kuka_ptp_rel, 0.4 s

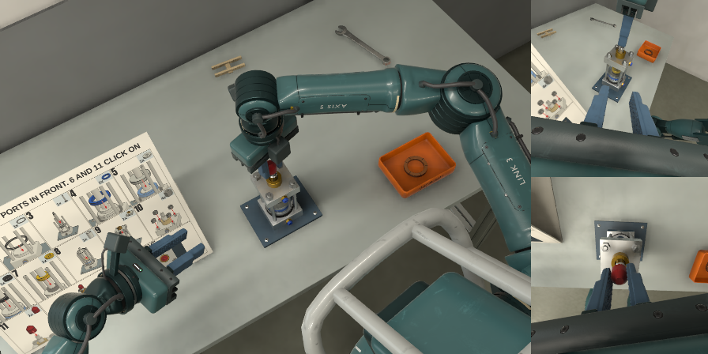R joints 105 12 -91 76 -77 96 49, 493 -9 196, 1 0 -100, 27 -96 0, 21. L joints 89 81 -81 122 -49 44 -43, 418 180 228, 31 -83 -47, -94 -35 -1, 30. Torso joints 335. Base. Camera 43 138 1019, 46 -14 -88, -47 -88 -11

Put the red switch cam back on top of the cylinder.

R: PTP_REL {A1 -0.86, A2 0.28, A3 -0.47, A4 0.76, A5 -0.64, A6 -0.90, A7 0.31}
R: GRIP(0.0)
